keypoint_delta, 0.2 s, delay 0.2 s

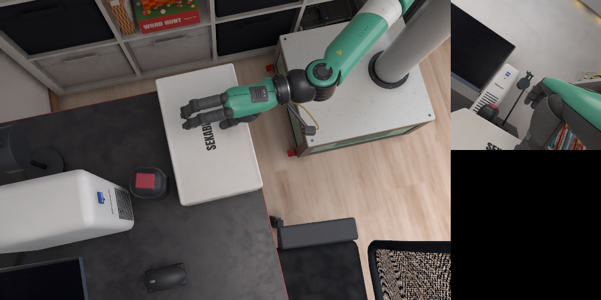R -47 905 244, -76 63 -17, -62 -78 -14, 101, tips 23 -14 150, 30 108 155, 6 108 155. Camera 1840, 0 98 19, 100 0 0

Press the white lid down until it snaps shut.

R545457511486483497512515503t499521503i500500500m500500500
